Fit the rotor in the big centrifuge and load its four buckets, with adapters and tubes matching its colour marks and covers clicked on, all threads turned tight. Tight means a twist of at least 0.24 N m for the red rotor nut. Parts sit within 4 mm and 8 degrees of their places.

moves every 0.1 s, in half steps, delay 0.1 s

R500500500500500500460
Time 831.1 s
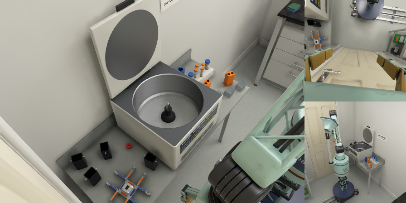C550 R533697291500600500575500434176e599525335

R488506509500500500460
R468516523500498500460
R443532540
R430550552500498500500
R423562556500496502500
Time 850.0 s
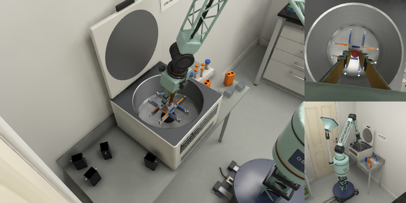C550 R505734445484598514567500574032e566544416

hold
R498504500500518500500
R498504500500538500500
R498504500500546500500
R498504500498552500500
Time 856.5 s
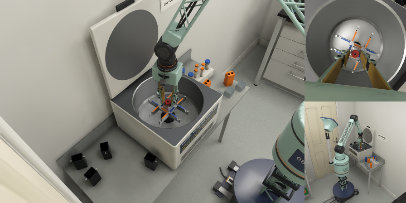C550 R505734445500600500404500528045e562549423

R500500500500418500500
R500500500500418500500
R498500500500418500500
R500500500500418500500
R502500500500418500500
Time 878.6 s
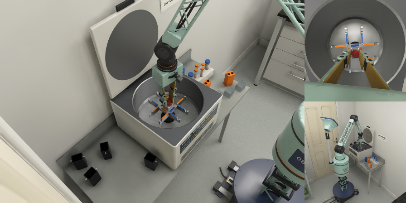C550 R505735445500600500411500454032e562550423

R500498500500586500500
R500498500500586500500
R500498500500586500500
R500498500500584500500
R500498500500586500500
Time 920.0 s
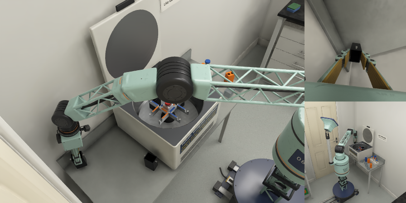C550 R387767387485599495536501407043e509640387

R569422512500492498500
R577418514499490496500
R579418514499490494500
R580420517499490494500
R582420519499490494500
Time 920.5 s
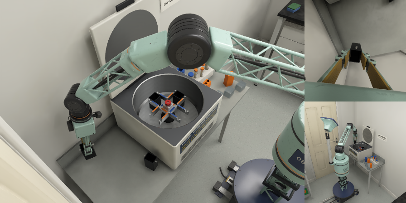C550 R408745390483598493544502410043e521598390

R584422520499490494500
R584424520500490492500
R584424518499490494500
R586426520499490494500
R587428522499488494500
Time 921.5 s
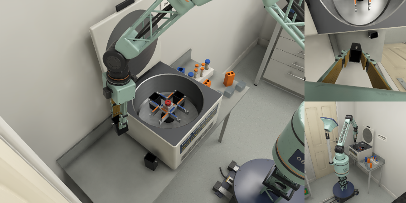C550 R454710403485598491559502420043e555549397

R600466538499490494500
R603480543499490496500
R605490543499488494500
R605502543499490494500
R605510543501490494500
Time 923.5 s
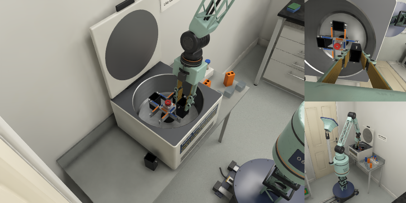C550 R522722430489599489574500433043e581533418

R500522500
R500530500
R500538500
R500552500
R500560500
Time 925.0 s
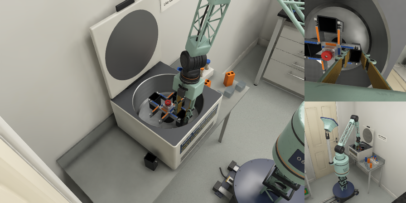C550 R522747430489599488574500433044e563550426

R500500500
hold
hold
hold
R500472500
R499442498
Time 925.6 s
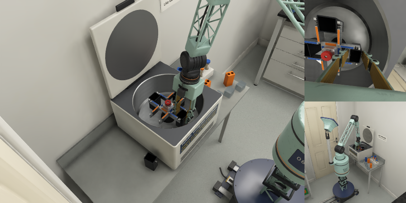C550 R522747430489599488574500433057e563550426

R490416489502510500500
R478414480504520499500
R467426466504526499500
R460442454504528499500
R455458448504528499494
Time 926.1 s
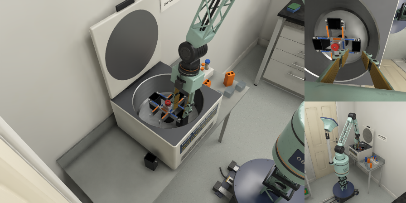C550 R518728426488599492566502425057e574537416

R454464444504530499500
R454470444504530499500
R452476443504530499500
R452480442504530499500
R452482440502532500500
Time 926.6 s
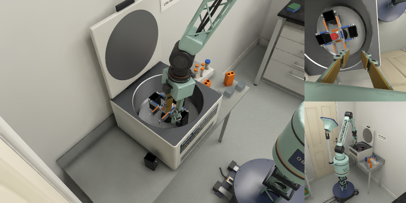C550 R506719412488599500544505410051e575533400

R450484435502534500500
R446490432504536499500
R443496429505538497500
R441506427505538497500
R442520431505538497500
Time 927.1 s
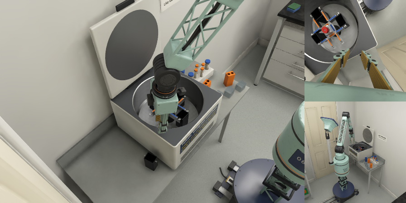C550 R491716393492599509510510401051e567538382

R446534434504538499500
R453558448502538499500
R462576462502538499500
R472592479502538499500
R482600490502538499500
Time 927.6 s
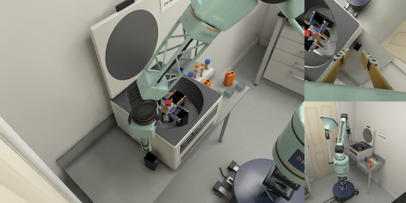C550 R480727380500599514480514403051e553551373

R491602502500536498500
R498598510500532498500
R501578513500526498500
R504554509500518500500
R501526504500508502500
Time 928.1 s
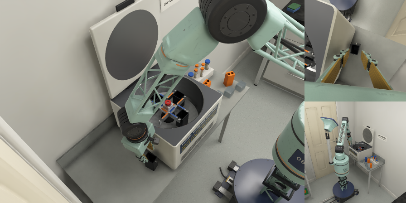C550 R478751380509598515452518414051e537571372

R503508503
hold
hold
R499526506495502495500
R500550510493504488500
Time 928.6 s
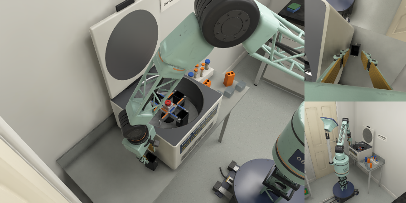C550 R478755381509598515448518416051e535573372

R501566513
R506562508497500495500
R509550506
R505542505
R503522503
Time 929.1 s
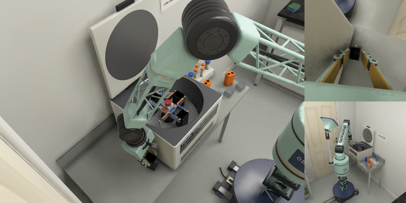C550 R479769383516598511448518416051e527585376

hold
hold
R500500500500500502460
R500500500500500500460
R502500500500500500460
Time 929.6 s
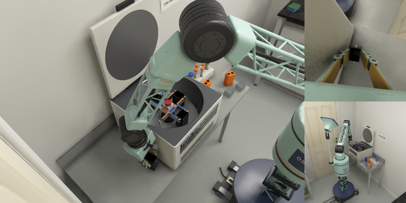C550 R479772383515598511448517416050e526587376

R500500500500500500460
R502502500500500500490
R501504502500500498490
R502502500500500500490
R502502500500500500490
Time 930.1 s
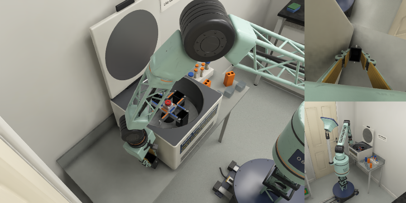C550 R479771383515598511448517416043e527586376

hold
hold
hold
R497480497
R493454496
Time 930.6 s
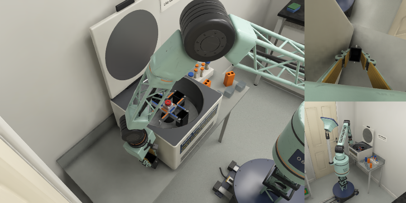C550 R479771383515598511448517416043e527585376

R488420499498504501500
R485402503495508503500
R483390504491512504500
R480386506486516507500
R482384508486516509500
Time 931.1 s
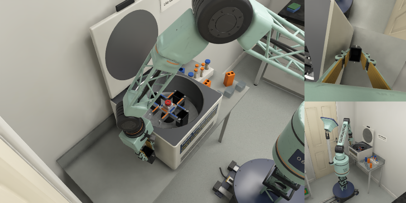C550 R476751383512599507444513418043e535572378

R483384512486516509500
R484386515488514506500
R487388522493508503500
R493390531498504501500
R498394543
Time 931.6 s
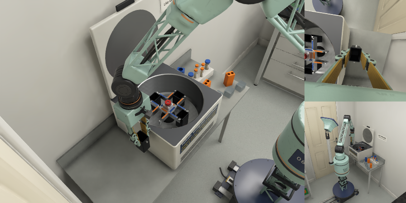C550 R472722387505600496434500425043e551553386

R512412562
R526432580
R540466594
R549496600
R551524600500500498500
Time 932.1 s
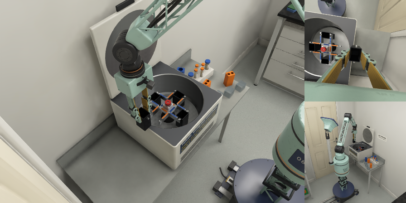C550 R477701404504600495433499426043e563542396

R550540594
R541558579
R529570562
R514568536
R505552514
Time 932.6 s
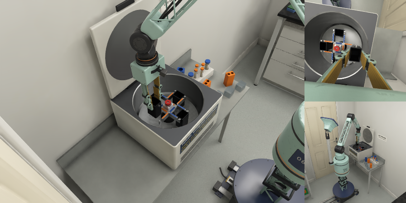C550 R488715427505600494433499426043e562546411

R500528502
hold
hold
hold
R502506500
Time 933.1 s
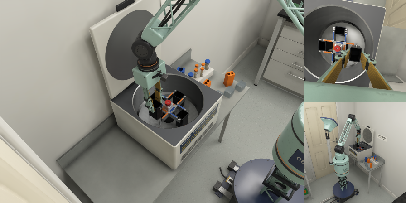C550 R488720428505600495433500426043e560548411

R502510500
R502516500
R500520500
R500530500
R500538500
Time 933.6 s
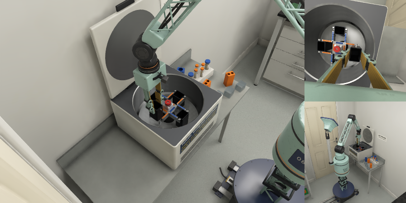C550 R489723428505600495433500426043e558549412

R500550500
R500562500
R500568500
R500564500
R500552500
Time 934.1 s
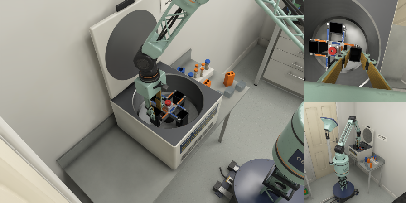C550 R489737428506600495433500426043e551558414

R500536500
R500516500
hold
hold
R500504500
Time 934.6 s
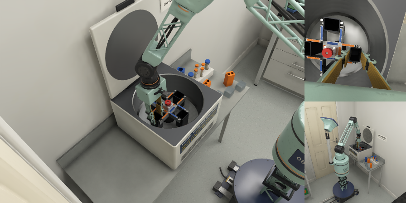C550 R488745428505600495433500426043e547563415

R500506500
hold
hold
R500508498500500500514
hold
hold
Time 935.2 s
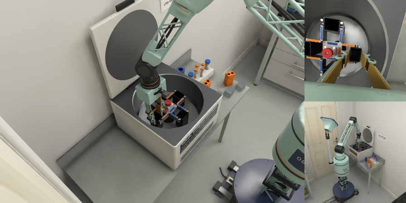C550 R488746428505600495433500426045e547563415

R500502500
hold
hold
hold
hold
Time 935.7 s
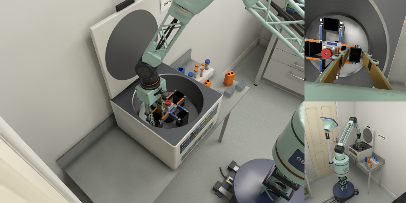C550 R488746428505600495433500426057e546563415

R500474500
R503446503500498500500
R515422514502492500500
R528418529502484500500
R544426547500476500500
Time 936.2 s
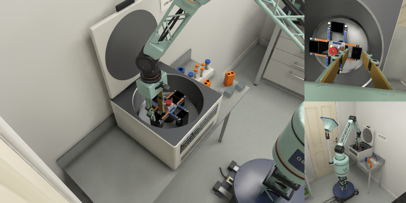C550 R490735430505600496436500423057e552557414

R560438561500470500497
R568454569500468500500
R571460572502468499500
R575466573502466499500
R578472572502464499500
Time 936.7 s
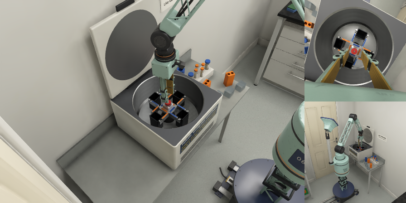C550 R507721446503600498459499409054e568543420

R577478574502464499500
R579482576502464499500
R579488574502464499500
R581492574502464499500
R582498572502464499500
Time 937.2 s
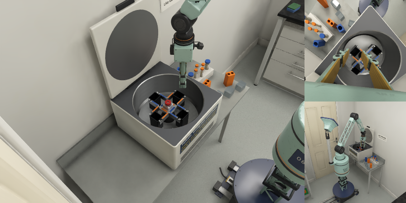C550 R527716465502600499491499400054e583535430

R580506572502466499500
R580518572502466499500
R578530570502466499500
R572550560502466499500
R564568552502468499500
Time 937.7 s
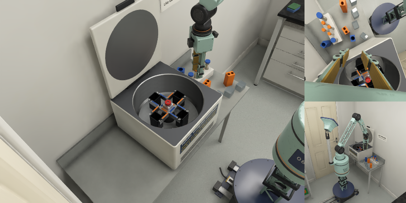C550 R547720484500600499523499403054e594534443

R551588537502468499500
R535600525502470500500
R524600512502478500500
R513594505502486499500
R506574501502492499500
